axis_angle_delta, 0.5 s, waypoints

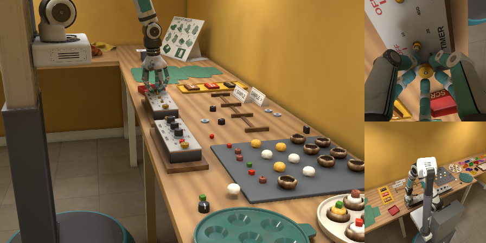R 441 98 77, 5 5 -100, -28 96 3, 34, tips 0 -25 146, 23 -8 147, 15 20 146, -15 20 146, -24 -8 147. Base. Camera 86 -1639 528, 25 91 -32, 96 -27 -1

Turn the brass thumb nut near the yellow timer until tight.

position: 0.0 0.0 0.0; rotation: 0.01 0.00 1.00 51.9; gripper: 3.2; thumb: 0.0 0.2 0.0; index: -0.3 0.2 0.0; middle: -0.1 -0.2 0.0; ring: 0.2 -0.2 0.0; little: 0.2 0.2 0.0
base: 0.0 0.0 0.0
